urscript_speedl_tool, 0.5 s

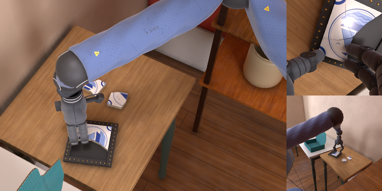R -166 1261 687, 0 100 -1, 19 -1 -98, 36, tips 0 -29 176, 15 30 179, -15 29 179. Base. Camera 1311, 2 84 54, 100 -2 0

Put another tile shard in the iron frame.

speedl(in_tool([-0.001, -0.001, 0.000, 0.00, 0.00, 0.00]), a=5)
rq_move(185)
set_thumb([0.000, -0.041, 0.011])
set_index([0.000, 0.034, 0.006])
set_middle([0.000, 0.035, 0.006])
set_base([0.000, 0.000, 0.000])
